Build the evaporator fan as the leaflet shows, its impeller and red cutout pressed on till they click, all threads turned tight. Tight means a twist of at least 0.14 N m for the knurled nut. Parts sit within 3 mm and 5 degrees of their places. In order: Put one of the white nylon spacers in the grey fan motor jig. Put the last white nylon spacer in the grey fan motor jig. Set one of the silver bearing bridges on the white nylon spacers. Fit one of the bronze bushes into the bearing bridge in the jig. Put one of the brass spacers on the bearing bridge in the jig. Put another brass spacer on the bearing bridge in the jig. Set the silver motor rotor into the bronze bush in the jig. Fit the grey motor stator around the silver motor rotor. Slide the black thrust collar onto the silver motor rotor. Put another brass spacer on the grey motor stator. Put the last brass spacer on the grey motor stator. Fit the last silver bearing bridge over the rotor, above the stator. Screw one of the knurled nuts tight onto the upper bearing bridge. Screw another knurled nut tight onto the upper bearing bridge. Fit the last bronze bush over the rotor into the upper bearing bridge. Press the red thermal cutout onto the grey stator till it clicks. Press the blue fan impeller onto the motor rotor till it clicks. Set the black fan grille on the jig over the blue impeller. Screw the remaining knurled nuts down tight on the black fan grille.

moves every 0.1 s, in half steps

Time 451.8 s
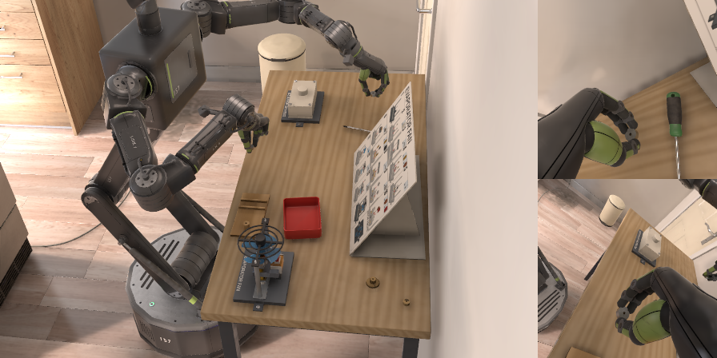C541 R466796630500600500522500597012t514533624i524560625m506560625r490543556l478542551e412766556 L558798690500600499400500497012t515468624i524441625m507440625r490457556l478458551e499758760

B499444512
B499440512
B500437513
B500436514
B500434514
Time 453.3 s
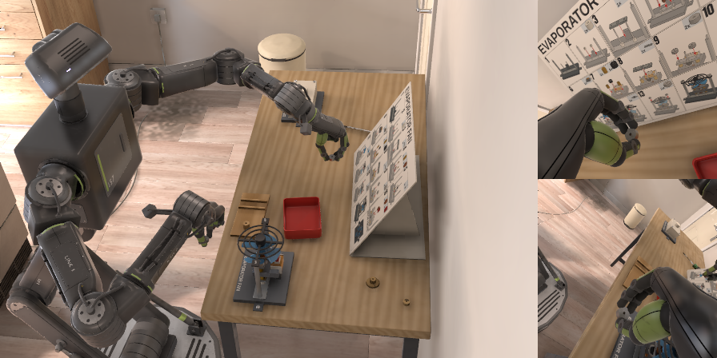C541 R441796542500600500507500600011t514533624i524559625m506560625r490543556l478542551e399766462 L522797615500600500402500482012t515468624i524441625m507440625r490457556l478458551e453758677

B499449511
B499453510
B500458509
Rt501506499i499496499m501498500 B500463508
Rl501500501 B500468507
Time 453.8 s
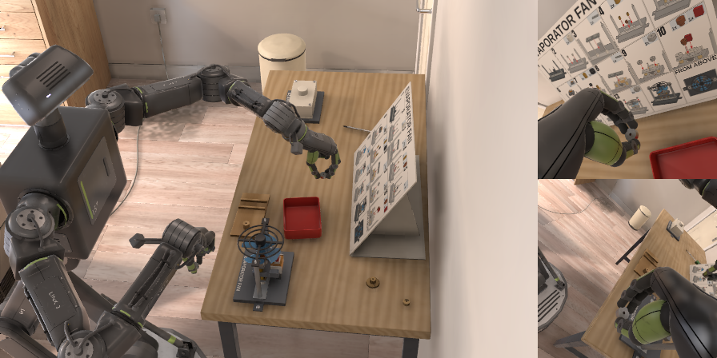C541 R437796521500600501504499600012t515532624i524560625m506560626r490543556l478542551e398766439 L516797598500600500402500478012t515468624i524441625m507440625r490457556l478458551e444758656

Rr500500501 B500474506
B500479504
B499486503
B499492502
hold
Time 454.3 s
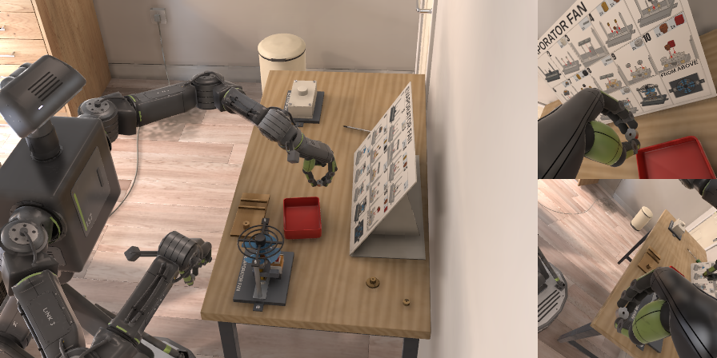C541 R435796514500600501503499600012t515532624i524560625m507560626r490543557l479542552e398766430 L513797592500600500403500477012t515468624i524441625m507440625r490457556l478458551e441758648

hold
hold
hold
hold
hold
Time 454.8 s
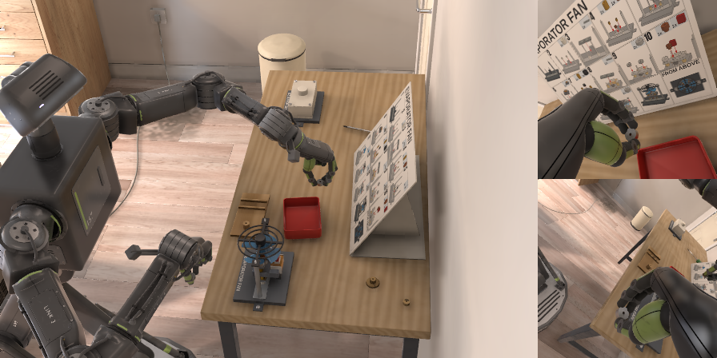C541 R436796515500600500502500600012t515532624i524560625m507560626r490543557l479542552e397766430 L514798593500600499403500477012t515468624i524441625m507440625r490457556l478458551e441758647

hold
hold
R521492506500490500500
R549484512500480500500
R576476518500472500500
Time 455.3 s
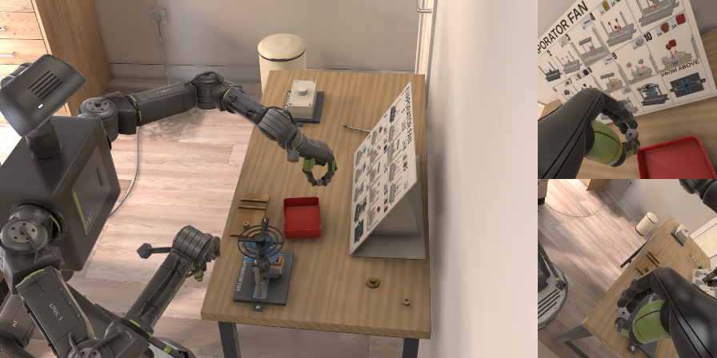C541 R443794516500600500493500600012t515532624i524560625m507560626r490543557l479542552e402766433 L514797592500600500403500477012t515468624i524441625m507440625r490457556l478458551e441758647

R589472522500468500500
R596470523499464499500t500507498m500496498
R596470523499462499500t500508498r499500499
R587476520499464499500t501509497i499495498
R571486517500470497500l500500499
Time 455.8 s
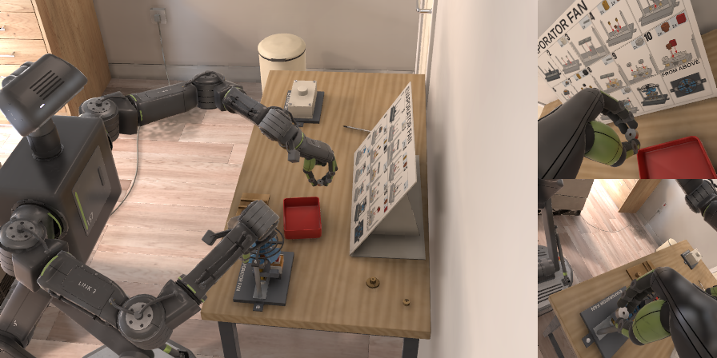C541 R466788522499600500463500593012t515533624i524559625m507560625r490543557l479542552e423761455 L514798593500600499403500477012t515468624i524441625m507440625r490457556l478458551e441758647

R544506511500482497500r500500499
R521522503
R507518498
R500506497500500500500
hold
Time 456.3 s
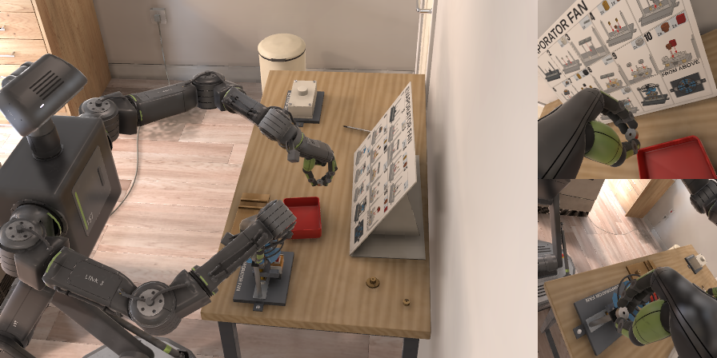C541 R473790524500600500455500589012t515533624i524559625m507560625r490543556l478542551e427760462 L514797593500600499403500477012t515468624i524441625m507440625r490457556l478458551e441758648

hold
R496502499501500499500
R496504499
R496502499
hold
hold
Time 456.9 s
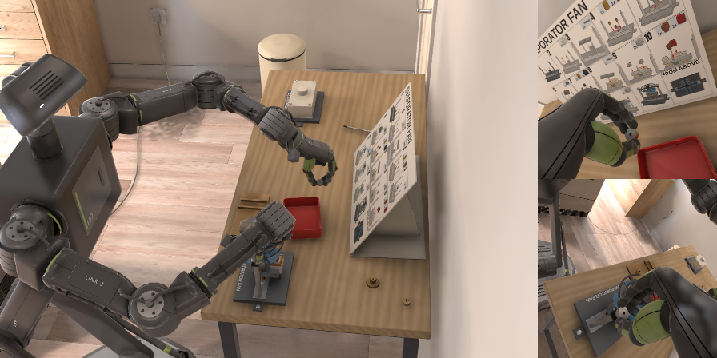C541 R473791524500600501455500589012t515533624i524559625m507560625r490543556l478542551e427761462 L514798593500600499403500477012t515468624i524441625m507440625r490457556l478458551e441758648

hold
R499500499
R499502499e500496500
R499504499
R497502497
R496504499
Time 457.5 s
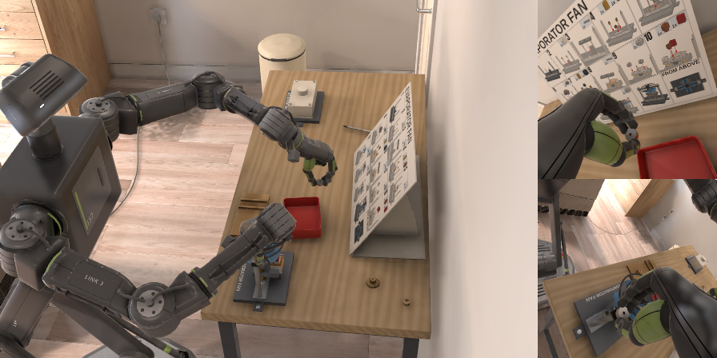C541 R473792524500600501455500589012t515533624i524559625m507560625r490543556l478542551e427760462 L514798593500600499403500477012t515468624i524441625m507440625r490457556l478458551e441758648

R496504499
R497504497
R499502499
Rt502509498m499495498
hold
hold
